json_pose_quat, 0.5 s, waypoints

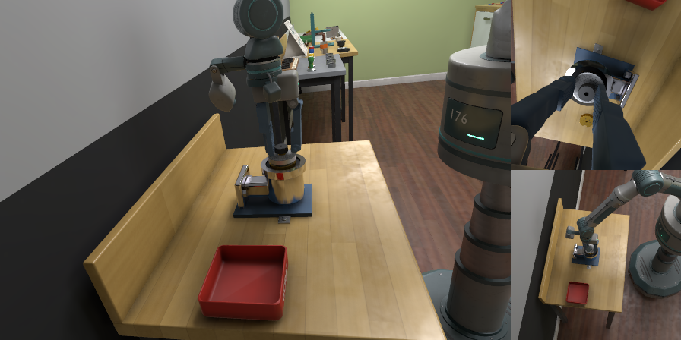R 636 -10 131, 0 0 -100, 91 -42 -1, 34. Base. Camera 798 567 389, -18 -88 -45, -96 26 -14
{"arm": {"position": [0.636, -0.010, 0.131], "rotation": [0.003, -0.844, -0.537, 0.001], "gripper": 0.034}, "base": [0.000, 0.000, 0.000]}

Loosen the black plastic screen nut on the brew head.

{"arm": {"position": [0.627, -0.016, 0.132], "rotation": [-0.001, -0.986, -0.169, -0.002], "gripper": 0.000}}
